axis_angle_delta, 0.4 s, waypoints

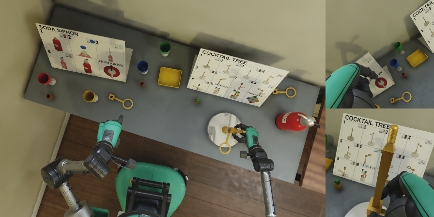R 579 -353 195, 8 46 -89, 99 -13 3, 10, tips 16 29 124, 16 65 125, 6 45 63, -10 43 56, -22 42 51. L 497 160 440, 0 0 -100, -100 0 0, 70, tips 15 11 123, 15 -103 124, 6 -44 75, -10 -40 68, -21 -39 63. Base. Camera 553 6 1414, 6 0 -100, 18 -98 1

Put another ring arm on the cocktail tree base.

right position: 0.0 0.0 -0.2; rotation: -0.28 0.96 -0.08 0.3; gripper: 1.4; thumb: 0.0 -0.4 0.0; index: 0.0 0.2 0.0; middle: 0.0 0.0 0.0; ring: 0.0 0.0 0.0; little: 0.0 0.0 0.0
left position: 0.9 6.3 -5.0; rotation: -0.61 0.01 0.79 5.6; gripper: 4.2; thumb: 0.0 -1.8 0.1; index: 0.0 2.3 0.1; middle: 0.0 0.0 0.0; ring: 0.0 0.0 -0.2; little: 0.0 -0.1 -0.2
